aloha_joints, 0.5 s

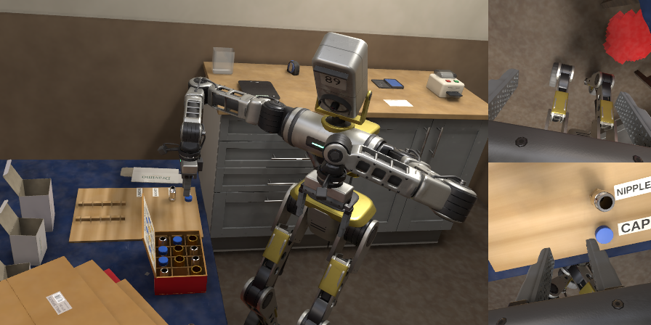R joints 98 89 -103 129 -94 86 -97, 314 -355 89, 2 -2 -100, -69 -73 0, 38. L joints 111 42 -85 110 -68 102 -109, 376 147 263, 0 0 -100, 0 -100 0, 110. Torso joints 363. Base. Camera 1339 521 995, -72 -47 -50, -59 80 11
[1.937, 0.733, -1.476, 1.920, -1.190, 1.787, -1.897, 1.00, 1.717, 1.553, -1.790, 2.243, -1.641, 1.506, -1.690, 0.35, 0.363, 0.000, 0.000, 0.000]

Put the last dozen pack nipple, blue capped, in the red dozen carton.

[1.938, 0.732, -1.476, 1.921, -1.191, 1.788, -1.896, 1.00, 1.697, 1.756, -1.765, 2.324, -1.640, 1.539, -1.811, 0.35, 0.363, 0.000, 0.000, 0.000]
